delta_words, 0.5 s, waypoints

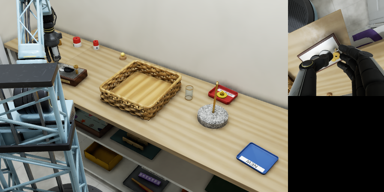R -549 971 1667, 0 100 0, -50 0 86, 19, tips 0 -21 175, 30 16 177, 0 21 179, -30 15 176. Base. Camera 1887, -1 60 80, 100 2 0

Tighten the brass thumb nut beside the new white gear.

R right 0 cw 57 close 15t500507497i500501500m500492498r500500500 B500500500
